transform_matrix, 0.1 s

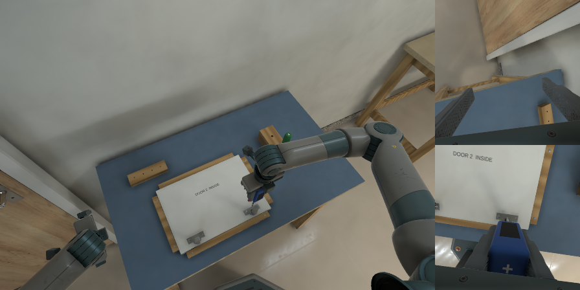R 467 -104 181, 0 0 -100, 15 -99 0, 42. L 513 458 175, 43 21 -88, 88 9 46, 128. Base. Camera 187 144 1086, 49 -17 -85, -32 -95 1
right matrix: 0.988 0.153 0.001 0.467 0.153 -0.988 0.001 -0.104 0.001 -0.001 -1.000 0.181; gripper: 0.042
left matrix: -0.177 0.884 0.432 0.513 0.972 0.090 0.215 0.458 0.151 0.459 -0.876 0.175; gripper: 0.128
base: 0.000 0.000 0.000

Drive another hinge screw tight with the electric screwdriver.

right matrix: 0.991 0.132 0.005 0.457 0.132 -0.991 0.005 -0.080 0.006 -0.004 -1.000 0.188; gripper: 0.032
left matrix: -0.177 0.884 0.432 0.514 0.973 0.090 0.214 0.459 0.151 0.458 -0.876 0.174
